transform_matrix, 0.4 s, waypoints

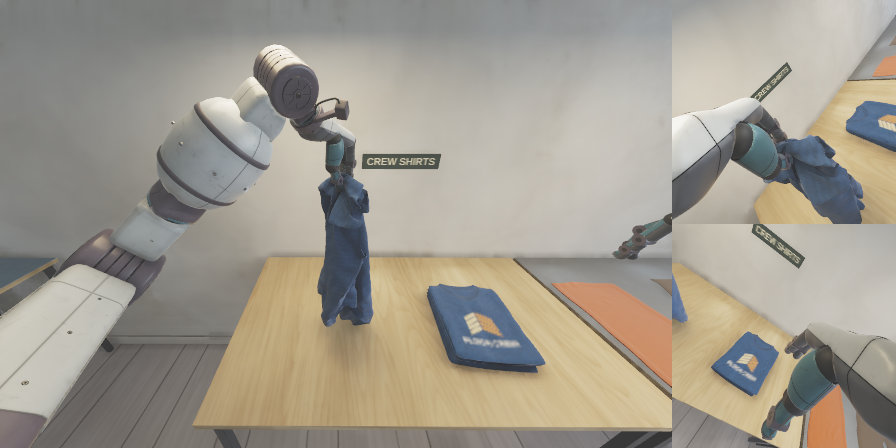R 440 -600 501, 0 0 -100, 100 0 0, 119, tips 21 -14 152, 30 130 154, 6 130 155. L 669 -11 598, 14 -7 -99, -86 48 -15, 3, tips 23 -49 151, 30 -73 154, 6 -73 153. Base. Head 0 28. Camera 130 0 769, 88 0 -47, 0 -100 0
right matrix: 0.000 1.000 -0.001 0.440 1.000 0.000 0.002 -0.600 0.002 -0.001 -1.000 0.501; gripper: 0.119; thumb: 0.021 -0.014 0.152; index: 0.030 0.130 0.154; middle: 0.006 0.130 0.155
left matrix: -0.487 -0.863 0.135 0.669 -0.873 0.482 -0.072 -0.011 -0.003 -0.154 -0.988 0.598; gripper: 0.003; thumb: 0.023 -0.049 0.151; index: 0.030 -0.073 0.154; middle: 0.006 -0.073 0.153
base: 0.000 0.000 0.000
head: 0.000 0.490

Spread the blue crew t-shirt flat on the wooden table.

right matrix: 0.000 1.000 0.000 0.440 1.000 0.000 0.003 -0.600 0.003 0.000 -1.000 0.501
left matrix: -0.506 -0.849 0.155 0.671 -0.863 0.499 -0.084 -0.013 -0.006 -0.176 -0.984 0.620; gripper: 0.000; thumb: 0.024 -0.069 0.143; index: 0.030 -0.059 0.149; middle: 0.007 -0.068 0.151
head: 0.000 0.489
